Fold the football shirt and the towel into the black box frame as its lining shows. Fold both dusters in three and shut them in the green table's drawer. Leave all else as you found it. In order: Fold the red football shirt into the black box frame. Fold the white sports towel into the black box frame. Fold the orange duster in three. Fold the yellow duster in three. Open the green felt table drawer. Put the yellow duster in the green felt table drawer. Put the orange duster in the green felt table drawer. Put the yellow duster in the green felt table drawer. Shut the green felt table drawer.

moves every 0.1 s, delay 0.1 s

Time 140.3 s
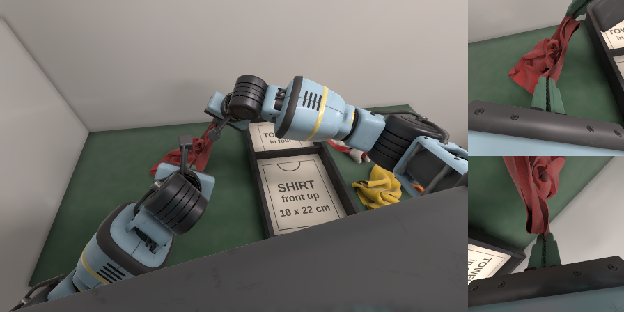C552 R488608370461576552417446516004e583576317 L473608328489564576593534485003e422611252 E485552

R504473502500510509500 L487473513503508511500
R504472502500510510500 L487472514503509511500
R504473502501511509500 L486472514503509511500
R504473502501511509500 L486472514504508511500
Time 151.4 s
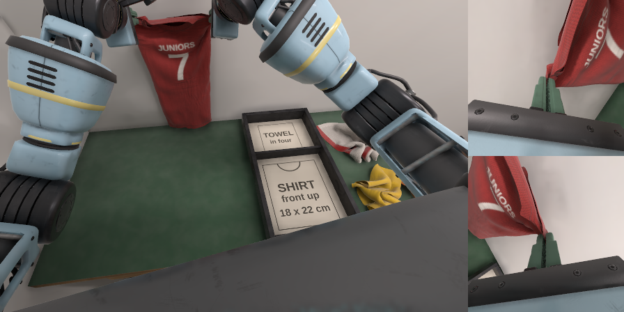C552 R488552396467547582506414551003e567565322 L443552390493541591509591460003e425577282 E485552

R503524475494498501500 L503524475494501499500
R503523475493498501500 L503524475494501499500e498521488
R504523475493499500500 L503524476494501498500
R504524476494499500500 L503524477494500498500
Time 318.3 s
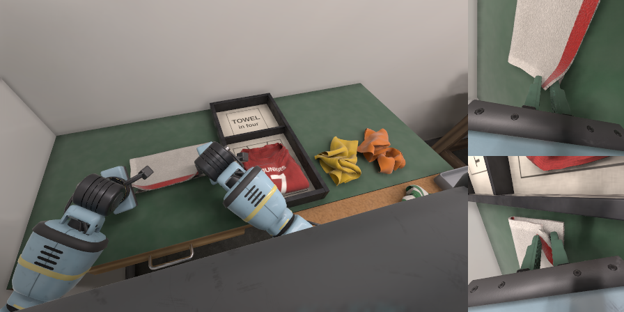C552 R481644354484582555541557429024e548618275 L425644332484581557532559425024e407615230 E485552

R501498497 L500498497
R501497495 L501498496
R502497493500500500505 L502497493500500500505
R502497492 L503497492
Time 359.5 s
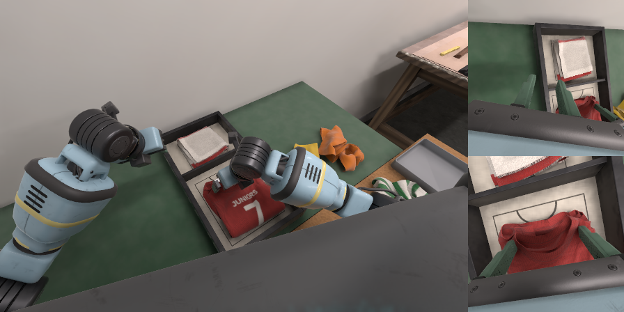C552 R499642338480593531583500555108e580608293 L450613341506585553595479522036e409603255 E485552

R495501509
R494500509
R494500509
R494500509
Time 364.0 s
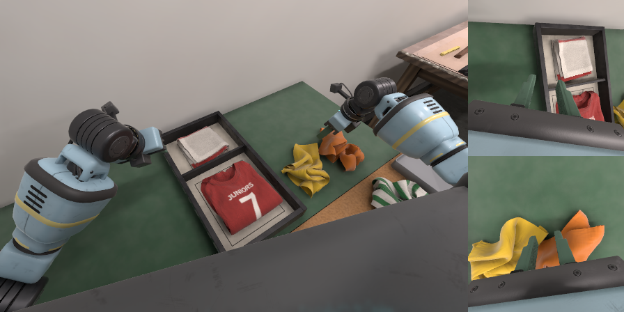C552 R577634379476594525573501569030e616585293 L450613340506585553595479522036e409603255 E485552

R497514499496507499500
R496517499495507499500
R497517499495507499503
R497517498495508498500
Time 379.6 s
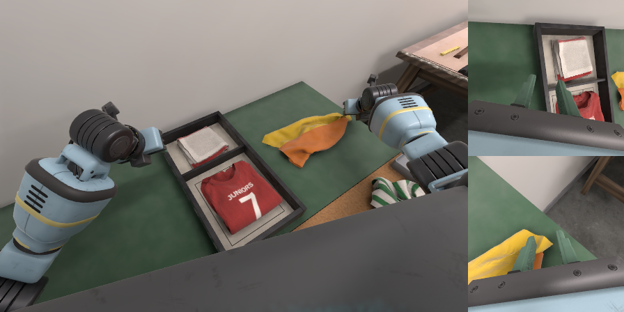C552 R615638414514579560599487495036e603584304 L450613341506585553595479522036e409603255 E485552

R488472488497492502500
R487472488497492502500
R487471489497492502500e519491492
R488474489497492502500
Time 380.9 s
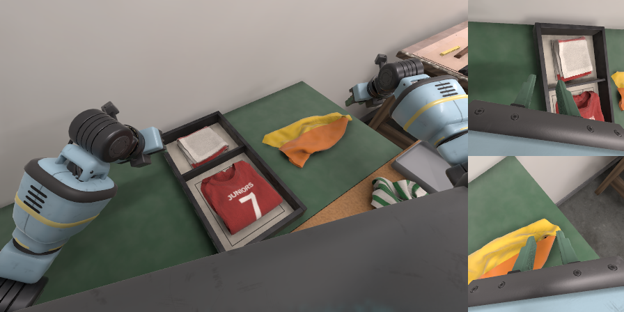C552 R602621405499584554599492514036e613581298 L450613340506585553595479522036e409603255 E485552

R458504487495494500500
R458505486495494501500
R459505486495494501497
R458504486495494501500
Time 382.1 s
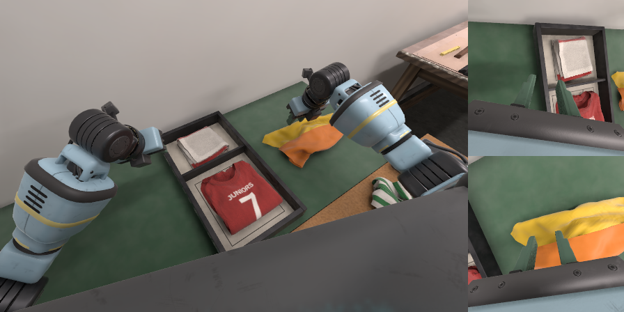C552 R548627386486593533591499541033e596589304 L450613340506585553595479522036e409603255 E485552

R469517491e485507501
R472521491
R474518493
R484512495
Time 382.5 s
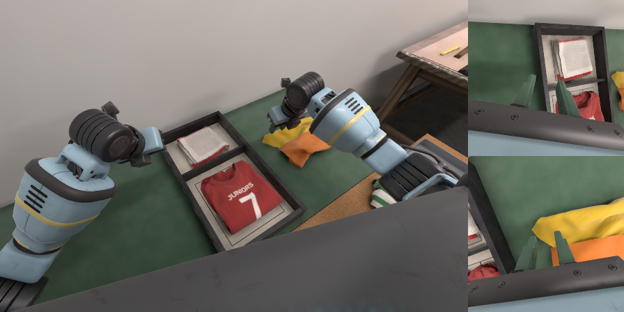C552 R535634382485594531591500543030e589593304 L450613341506585553595479522036e409603255 E485552

R494503498
R500500500
hold
R500501500
R499506502
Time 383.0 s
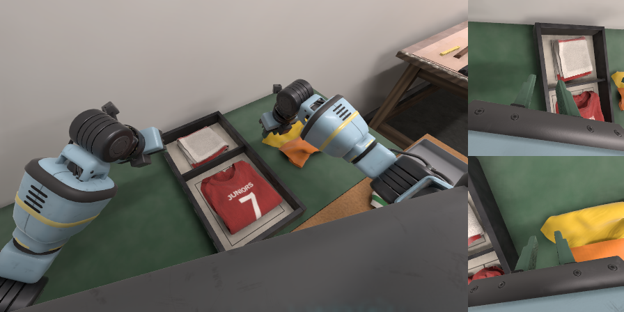C552 R532636381485594531590500543030e588594304 L450613341506585553595479522036e409603255 E485552

R498512503
R498515504
R497515504
R497515504
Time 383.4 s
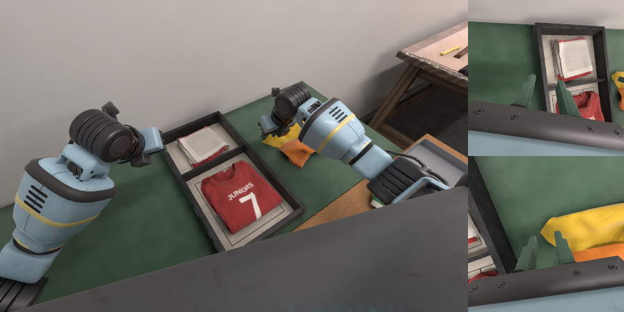C552 R531641383485594531591501543030e585595304 L450613341506585553595479522036e409603255 E485552

R498514504
R499508502
hold
R500500500
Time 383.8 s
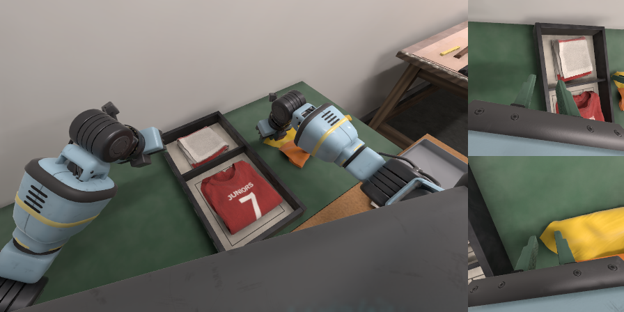C552 R530645384485594531590500543030e584596304 L450613341506585553595479522036e409603255 E485552

hold
R500501500
R500501500
R500503500
R500503500
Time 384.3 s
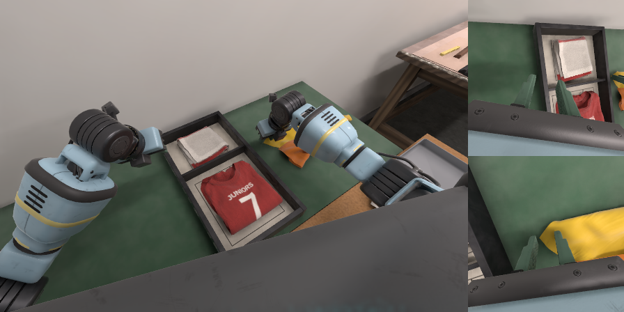C552 R530646384485594531590500543030e583596304 L450613341506585553595479522036e409603255 E485552

R500503500
R500503500
R500503500
R500503500
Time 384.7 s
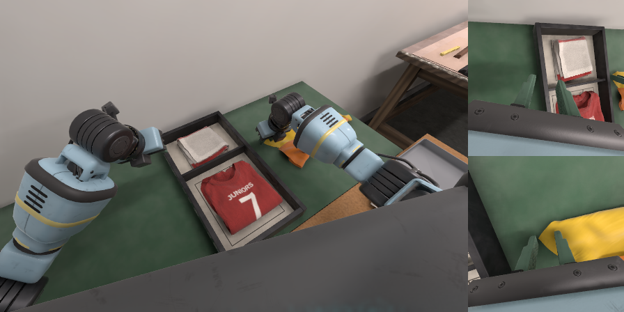C552 R530647384485594531590500543030e583596304 L450613341506585553595479522036e409603255 E485552

R500504500
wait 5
R500503500
hold
hold
R500503500500500500497
hold
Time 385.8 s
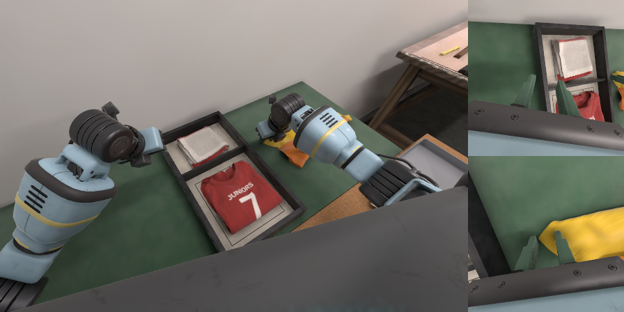C552 R530647384485594531590500543030e583596304 L450613341506585553595479522036e409603255 E485552

R501503500499500500494
hold
R500503500500500501496
R501503500
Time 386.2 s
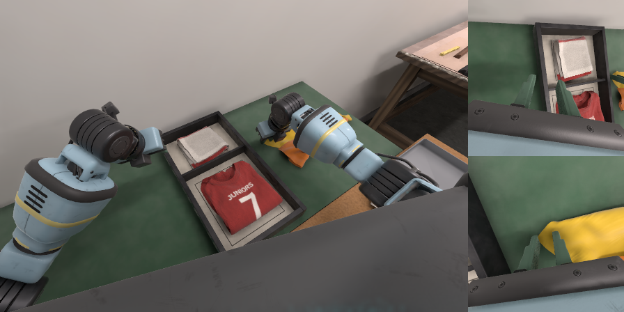C552 R530647385485594532591500542020e583596304 L450613341506585553595479522036e409603255 E485552

hold
R500503500499500500500
R501504500499500500497
hold
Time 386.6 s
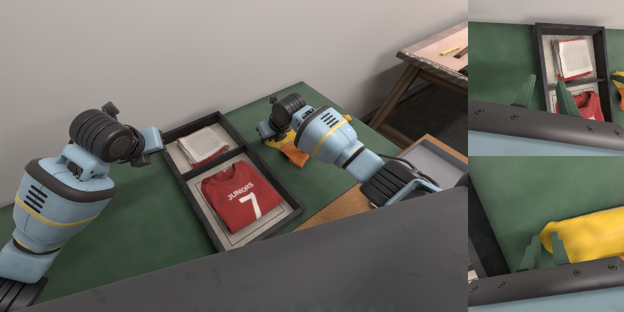C552 R531647385485594531591500543017e583596304 L450613341506585553595479522036e409603255 E485552

hold
R500503500
R501503500499500500496
hold
R500504500500500500500
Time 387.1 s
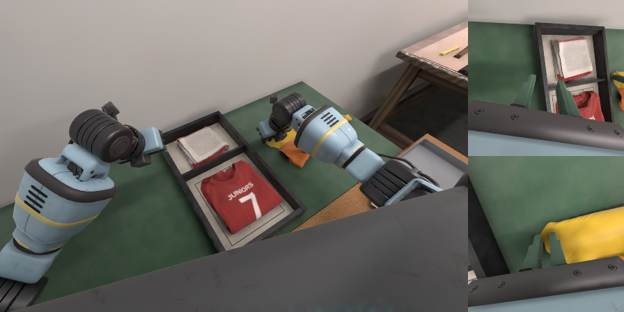C552 R531647385485594531590500543013e583596304 L450613341506585553595479522036e409603255 E485552

hold
R501503500500500500497
hold
hold
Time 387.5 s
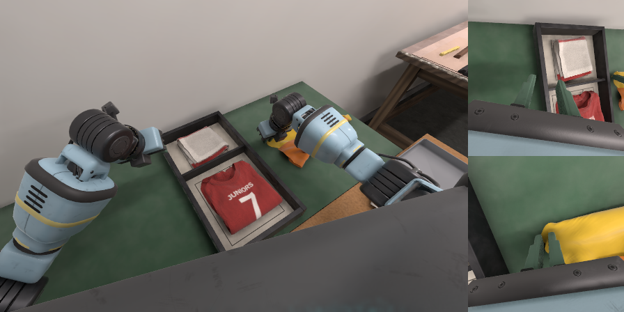C552 R531647385485594532590500543010e584596304 L450613341506585553595479522036e409603255 E485552

R500504500
R501504500499500500497
hold
R501504500500500500503
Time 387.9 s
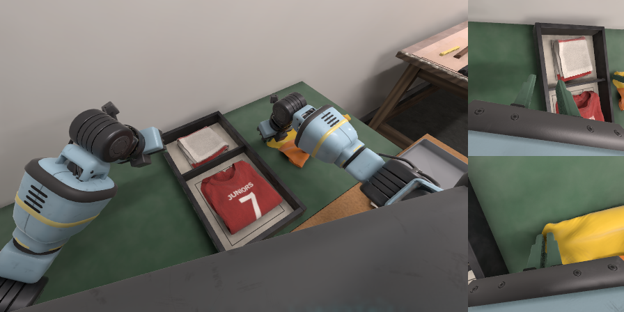C552 R531647385485594531590500543005e583596304 L450613341506585553595479522036e409603255 E485552

hold
R501504500499500500497
R502504500
R502504500500500499506
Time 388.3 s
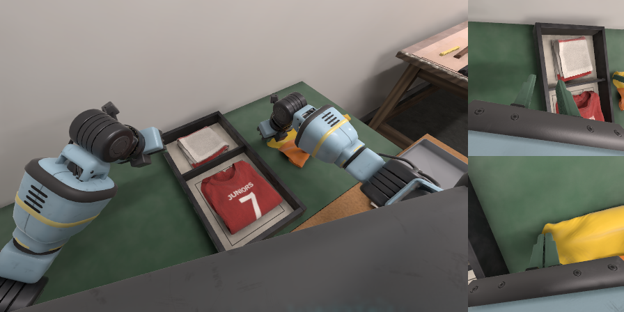C552 R531647385484594531590501543000e584596304 L450613341506585553595479522036e409603255 E485552

hold
hold
hold
R502503500499500500495
hold
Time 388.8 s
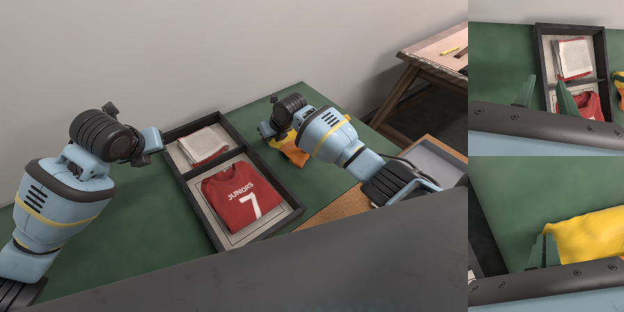C552 R531647385485594532590500543003e584596304 L450613341506585553595479522036e409603255 E485552

R502504500
hold
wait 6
R502495505501501500500
R502485510502501500500
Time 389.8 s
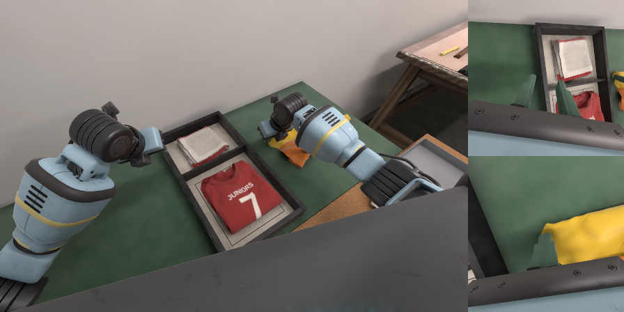C552 R531647385484594531590501543000e584596304 L450613341506585553595479522036e409603255 E485552

R501477513503500501500
R501477512503500501500
R501478512
R500480511502500501500
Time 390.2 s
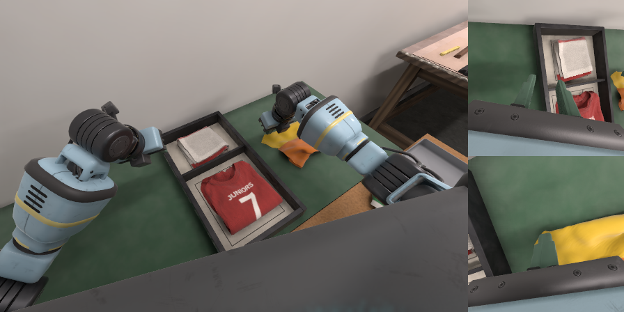C552 R532638390484592535591500543000e584592307 L450613341506585553595479522036e409603255 E485552

R499487507
R500497502
hold
R500500500
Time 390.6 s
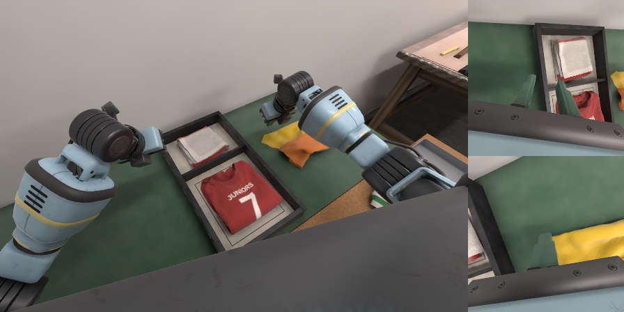C552 R532634393483592536590500543000e583591308 L450613341506585553595479522036e409603255 E485552

R500501499500501499510
R501506496497502498509
R502512492494504498516
R502514490492505497500
R502514489492504497517
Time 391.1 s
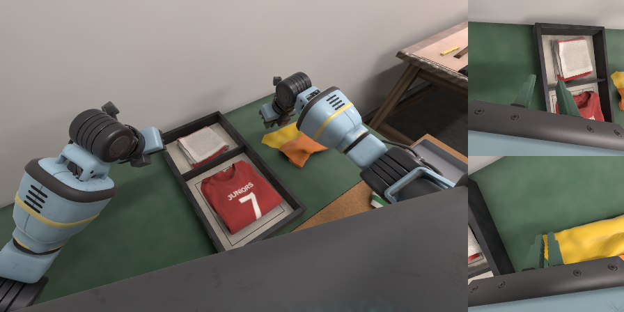C552 R533637390487594532592500539016e581591308 L450613341506585553595479522036e409603255 E485552

R502513490492504497500
R502514490492505497508
R502513490492505497500
R502513490493504497500
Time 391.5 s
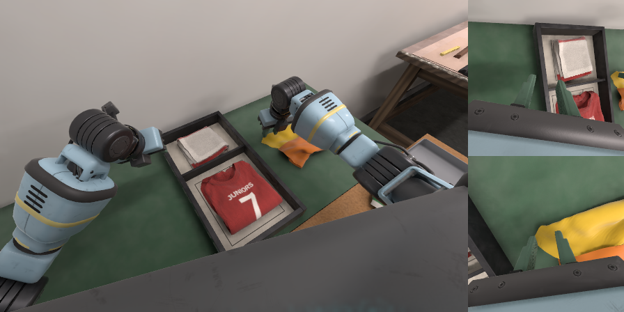C552 R533642387492597522594500533034e579591309 L450613341506585553595479522036e409603255 E485552

R501508494495502498500
hold
hold
R500500499
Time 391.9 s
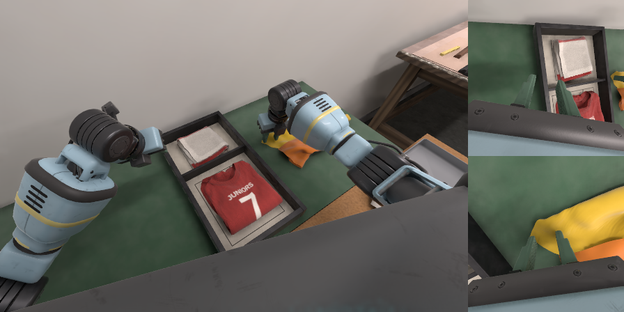C552 R534645384496599515596500530034e576591309 L450613341506585553595479522036e409603255 E485552

hold
hold
hold
R500502500
R500503500
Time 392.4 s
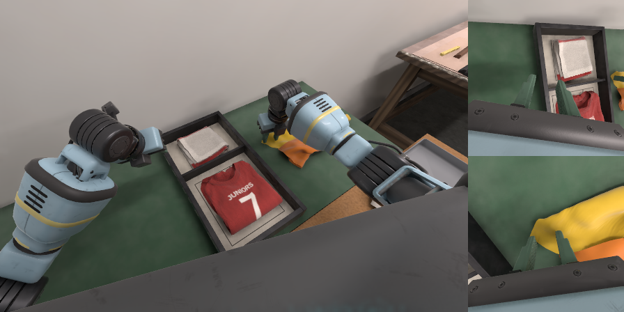C552 R534645384496599515595500530034e576591309 L450613341506585553595479522036e409603255 E485552

R500504500
R500504500
R500504500
R500504500
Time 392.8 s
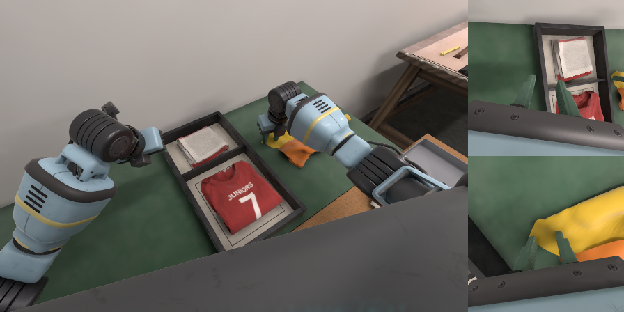C552 R534647384496599515595500530034e576592309 L450613341506585553595479522036e409603255 E485552

R500504500
R500504500
R500504500
hold
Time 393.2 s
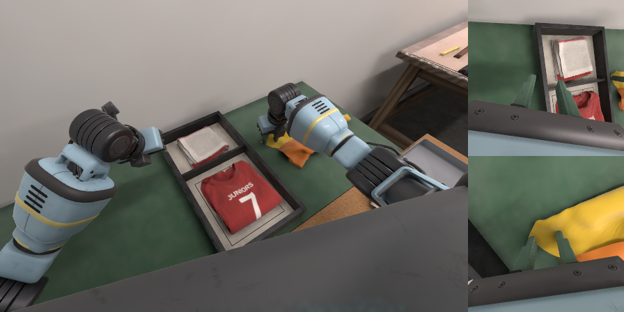C552 R534648384496599515595500530034e576592309 L450613341506585553595479522036e409603255 E485552

hold
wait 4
R500504500500500500496
hold
hold
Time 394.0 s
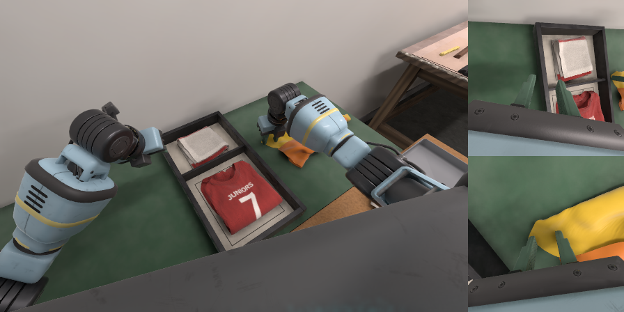C552 R534648384496599515595500530030e576592309 L450613341506585553595479522036e409603255 E485552

hold
R500503500500501500496
hold
R501504500
